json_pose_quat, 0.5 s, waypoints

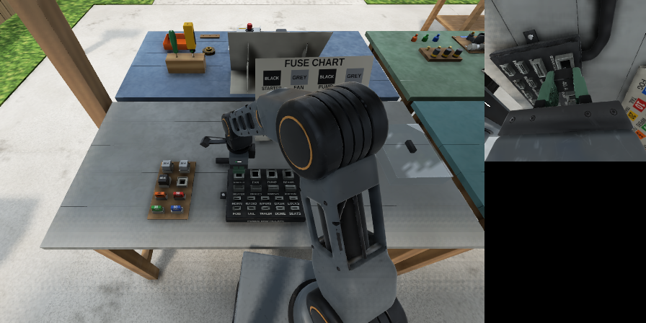R 436 247 95, 1 1 -100, 99 14 1, 27. Base. Head 8 54. Camera 13 176 703, 58 8 -81, 14 -99 0
{"arm": {"position": [0.436, 0.247, 0.095], "rotation": [0.001, -0.654, -0.757, -0.005], "gripper": 0.027}, "base": [0.000, 0.000, 0.000], "head": [0.139, 0.939]}

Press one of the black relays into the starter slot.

{"arm": {"position": [0.437, 0.245, 0.088], "rotation": [0.000, -0.654, -0.756, -0.005], "gripper": 0.000}, "head": [0.137, 0.939]}
